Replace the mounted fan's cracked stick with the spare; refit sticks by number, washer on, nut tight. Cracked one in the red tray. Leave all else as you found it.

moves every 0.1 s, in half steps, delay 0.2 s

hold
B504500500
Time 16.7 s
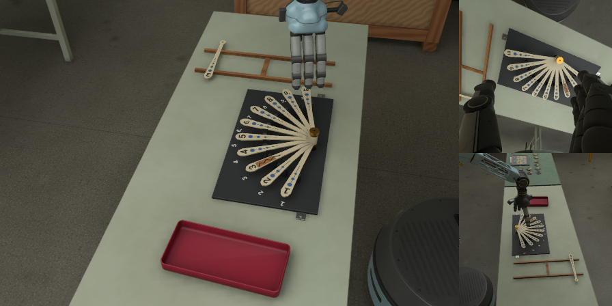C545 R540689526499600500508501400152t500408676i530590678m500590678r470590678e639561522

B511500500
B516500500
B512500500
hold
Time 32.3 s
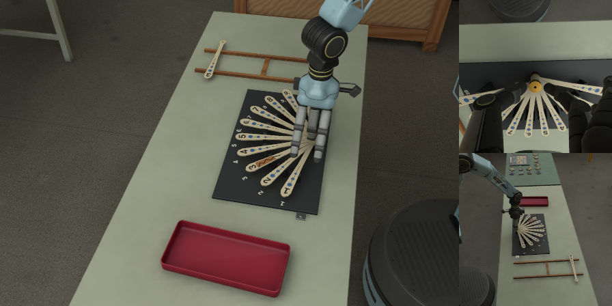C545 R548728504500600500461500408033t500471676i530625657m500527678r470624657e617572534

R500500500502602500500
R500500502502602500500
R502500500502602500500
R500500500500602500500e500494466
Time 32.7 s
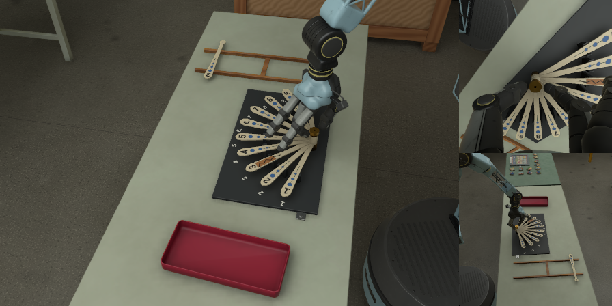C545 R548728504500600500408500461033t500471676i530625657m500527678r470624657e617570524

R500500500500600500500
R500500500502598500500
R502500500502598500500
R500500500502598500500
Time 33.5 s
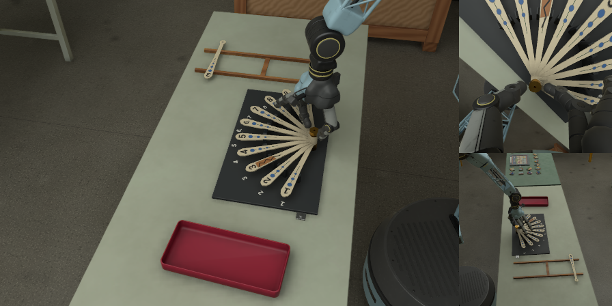C545 R548728504500600500452500588033t500471676i530625657m500527678r470624657e617567507

R500498500502598500500
R500498500500600500500
R500500500500600500500
R500502500502598500500e498502468
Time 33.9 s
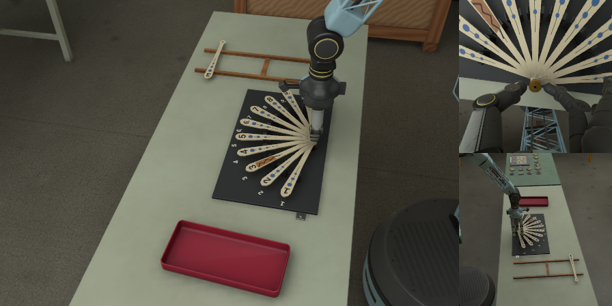C545 R548728504500600500523500597033t500471676i530625657m500527678r470624657e617567500

R500500500502598498500
R500500500502598500500
R500500500502600500500
R500500500500600500500
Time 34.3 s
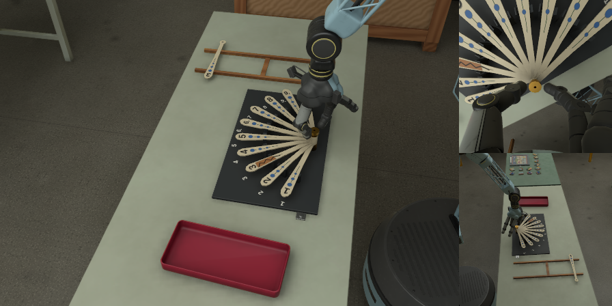C545 R548728504500600500582500557033t500471676i530625657m500527678r470624657e617567493

R500500500500592500500
R500500500502574500500e498510450
R500498500502546500500e498510452
R500500498500520500500
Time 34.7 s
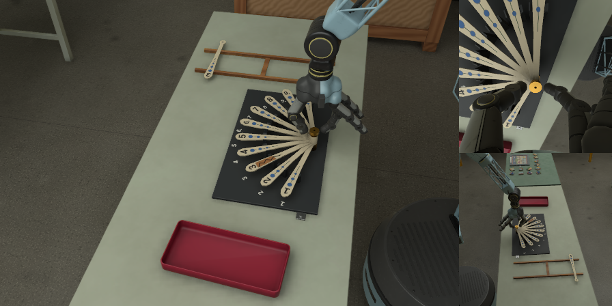C545 R548728504500600500600500492033t500471676i530625657m500527678r470624657e616569484

R500500502500504500500
hold
hold
hold
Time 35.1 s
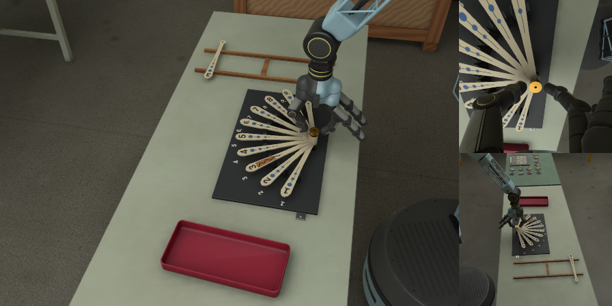C545 R548728504500600500597500477033t500471676i530625657m500527678r470624657e616570478

hold
R500504500t500504500m500496500
R500508500t500505500m500495500e495506488
Rt500505500m500495500e497506486
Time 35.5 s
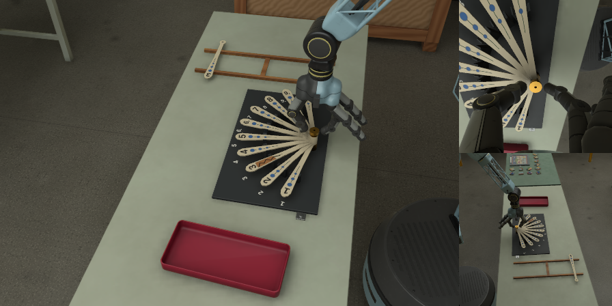C545 R548728504500600500597500477032t500471676i530625657m500527678r470624657e616570478

R502502498t500505500m500495500
Rt500502500m500500499
R500500500500496500500t500507497i500497502m500489496r500498502
R500500500500478500500t500514494i500494505m500479491r500493506e498502492
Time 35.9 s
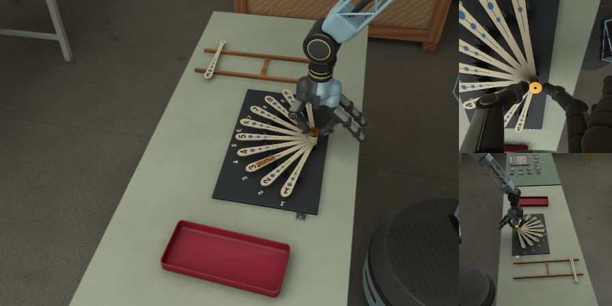C545 R548729503500600500597500478024t500475676i530625657m500522679r470624657e616571477

R500500500500456500500t500520492i500492506m500471487e499502488
R500500500500430500500i500492506m500472488r500492506
R500498500500410500500i500492506r500492506
R500498502498400500500i500492505r500492506
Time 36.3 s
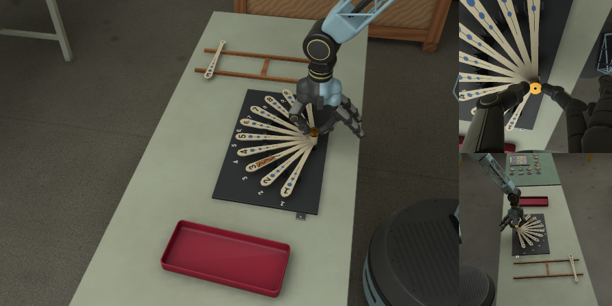C545 R548729504500600500600500500019t500477675i530618662m500520677r470618662e615571475

R500500500498398500500i500492505r500492505
R500498500500398500500i500492505r500492505
R500498500500398500500i500494504r500492505
R500500500498400500500i500494504r500492505
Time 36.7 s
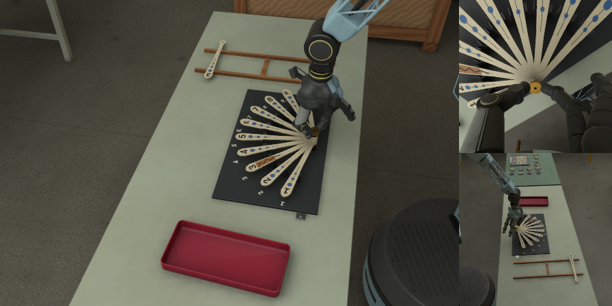C545 R548729504500600500575500566019t500478675i530608668m500520677r470608670e616569483

R500500500498400500500i500493504r500494503
R500500500498398500500i500493504
R500500500498398500500i500493503
R500500500498400500500r500497501
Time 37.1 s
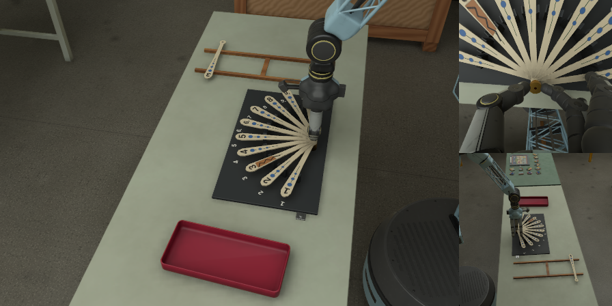C545 R548729504500600501510499599019t500478675i530600674m500520677r470599675e616568491

R500500500498400500500
R500500500498400500500r500497501
R500500500498398500500
R500500500500398500500
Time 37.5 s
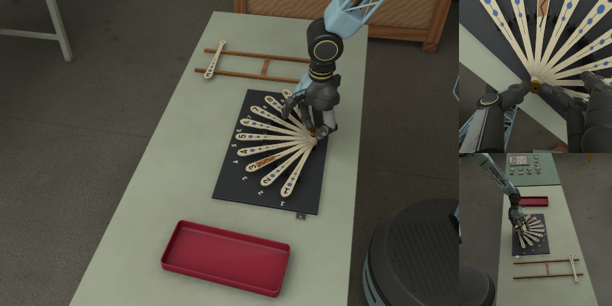C545 R548729504500600500440500580019t500478675i530594676m500520677r470596676e616567499

R500500500500400500500
R500500500498400500500
R500500500498398498500
R500500500498398500500
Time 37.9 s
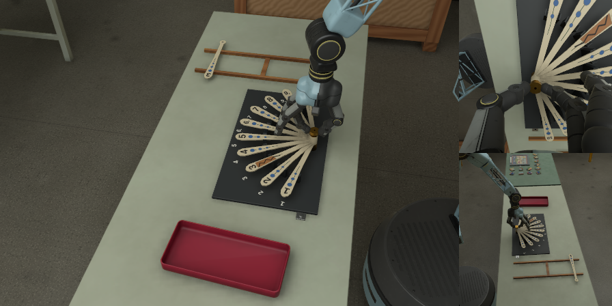C545 R548729504499600500402499519019t500478675i530594676m500520677r470595676e616567506

R500500500498400500500
R500500500498400500500
R500500500500400500500
R500500500500398500500
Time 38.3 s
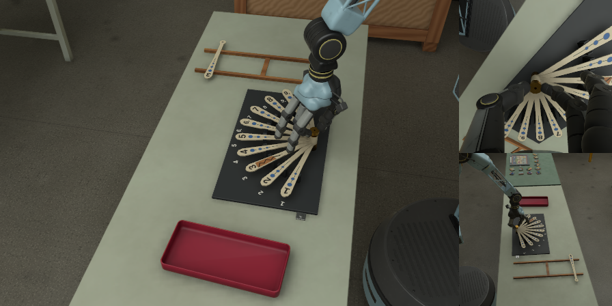C545 R548729504500600500415499447019t500478675i530594676m500520677r470595676e617568515

R500500500500398500500
R500500500498400500500e500512552
R500500500498400500500
R500500500500398500500
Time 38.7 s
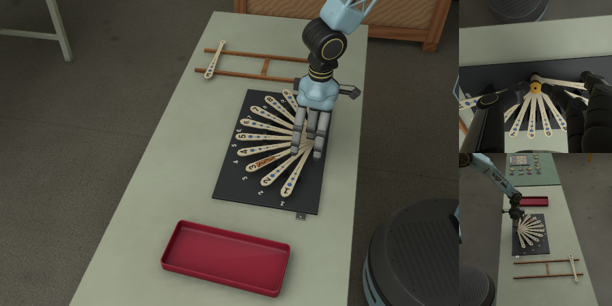C545 R548729504500600500474500404019t500478675i530594676m500520677r470595676e616570523

R500500500500398500500
R502500500500400500500
R500500500498400500500
R500500500498398500500
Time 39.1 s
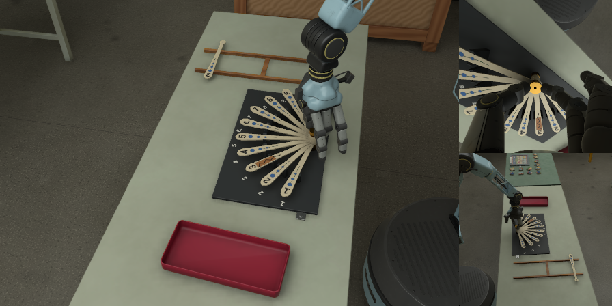C545 R548729504500600500546500411019t500478675i530594676m500520677r470595676e616572534

R502500502498398500500
R502500500500400502500
R502500500500408502500e497532562
R500500500500426500500
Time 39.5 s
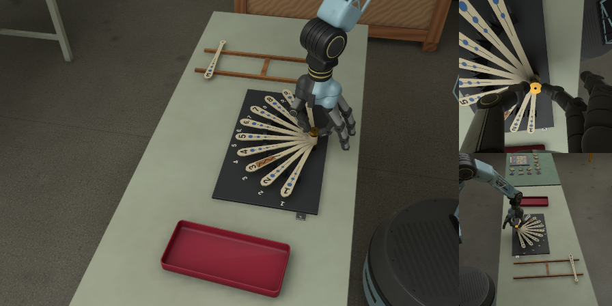C545 R548729504501600500594499466019t500478675i530594676m500520677r470595676e616577545

R500500502498452500500
R500500500500478500500
hold
hold
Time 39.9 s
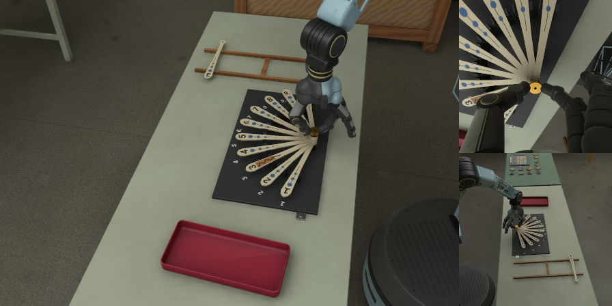C545 R548729504500600500599500512019t500478675i530594676m500520677r470595676e615582555

Rt500510496m500485495
R500498500t500501500m500498500
Rt500499500m500501500
R502498500500504500500
R502500500500522500500t500499499m500500499
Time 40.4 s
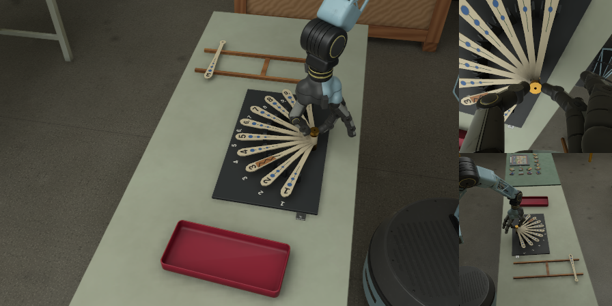C545 R548729504501600501599499513020t500477675i530594676m500521678r470595676e615582555

R500500500500544500500e503488482
R500498500500570500500t500497500i500502499m500503500r500502499
R500498500500590500500t500497500m500504500
R500500498500600500500
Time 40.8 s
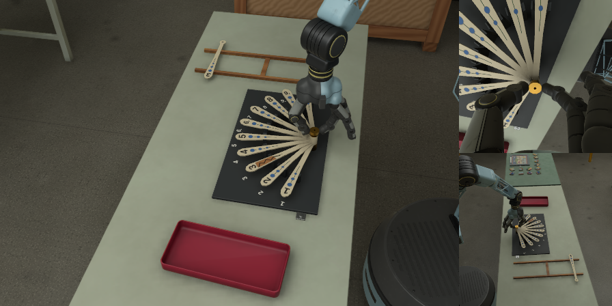C545 R548729504500600500600500497024t500475675i530594676m500522677r470595676e616581553

R500500498502604500500i500510495r500510495
R500500500502604498500i500515492r500519489
R500498500500604498500i500521488r500520488
R500500500500604500500i500517489m500501501r500516489
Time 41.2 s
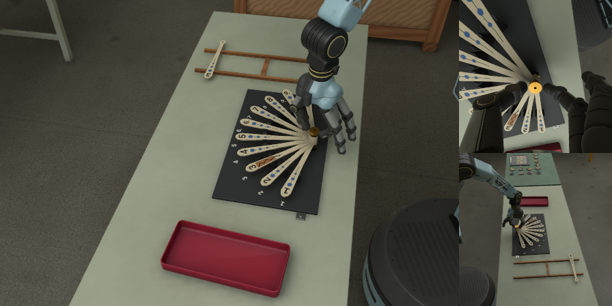C545 R548729504500600500574500433030t500472675i530598674m500526677r470599674e616575542

R500498500502606500500i500512491r500510492
R500500498502606498500i500506495r500506495
R500498500500604500500r500504497e502490460
R500500502500602500500i500503497
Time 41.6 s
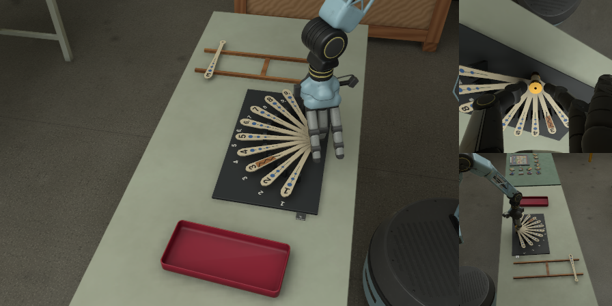C545 R548729504500600500506500400032t500472675i530620662m500527678r470621661e617571530

R502498500502600500500
R500500498502600498500r500501499
R500500500500600498500i500501499r500502498
R500500502500600500500
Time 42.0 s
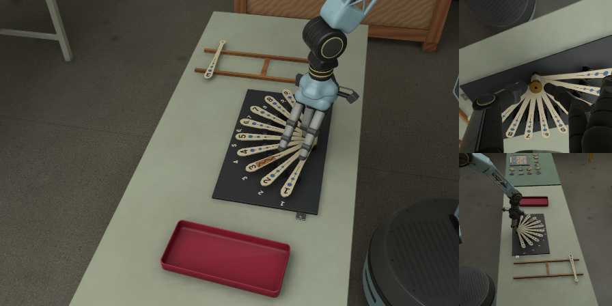C545 R548729504500600500436500423032t500472675i530624658m500527678r470623659e617569521

R500498500502598500500
R500500498502598500500r500503497
R500500500502600500500
R502500500502600500500
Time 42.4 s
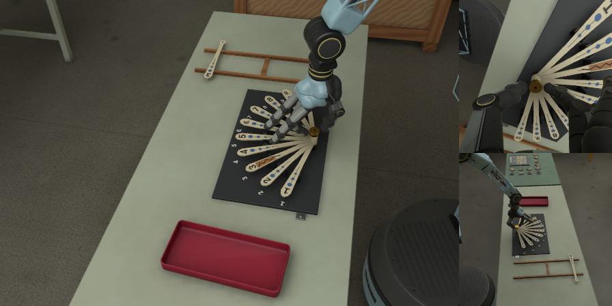C545 R548728504500600500401500486032t500472675i530624657m500527678r470622659e617568513

R500500500502600500500e499498470
R500500500500600500500
R500500500500600500500
R500500500502600500500
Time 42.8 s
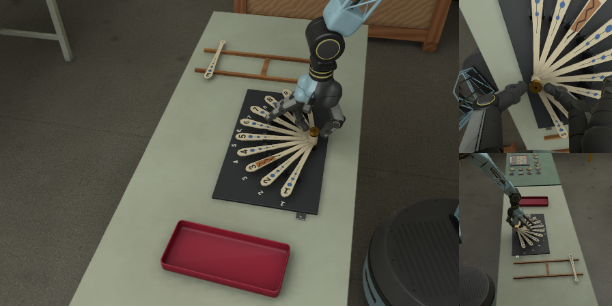C545 R548728504500600500417500556032t500472675i530624657m500527678r470622659e617567505

R500500498502598500500
R500500500502598500500
R500498502502600500500
R500500500502600500500
